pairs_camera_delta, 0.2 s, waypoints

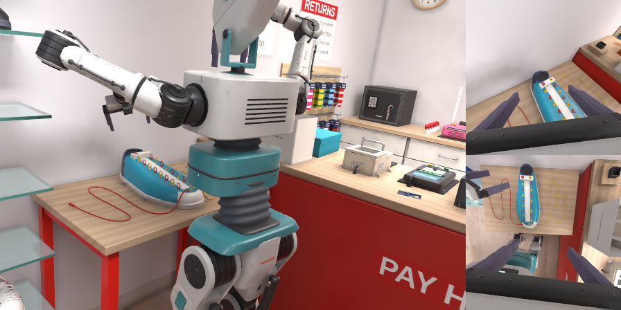R -15 -338 1424, -10 96 26, 74 -11 67, 128. L -397 -123 1471, -12 47 87, 94 -23 25, 128. Base. Camera 1357, 10 -96 -26

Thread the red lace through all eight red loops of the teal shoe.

R: position x=+0 y=+0 z=+0 | L: position x=-5 y=+53 z=-39 rotation rx=-9.9 ry=-11.3 rz=-11.9
